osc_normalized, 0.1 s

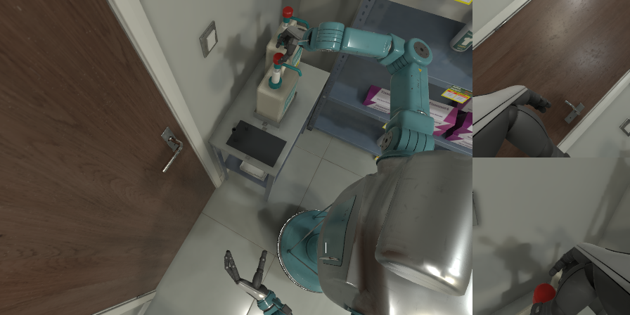R 486 -514 426, 46 16 -87, 40 -91 4, 35, tips 15 12 124, 15 81 126, 6 44 74. L 377 160 261, 36 -93 7, -92 -36 -12, 96, tips 15 12 123, 21 -106 124, 4 -106 125. Base. Camera 362 143 1131, 18 -31 -93, -94 -35 -6

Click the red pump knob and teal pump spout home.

[-0.001, -0.001, -0.002, -0.018, 0.036, 0.019, 0.62, 0.000, 0.015, 0.000, 0.000, -0.021, 0.000, 0.000, 0.000, 0.000, 0.000, 0.000, 0.000, 0.000, 0.000, 0.000, -1.00, 0.000, 0.000, 0.000, 0.000, 0.000, 0.000, 0.000, 0.000, 0.000, 0.000, 0.000, 0.000]
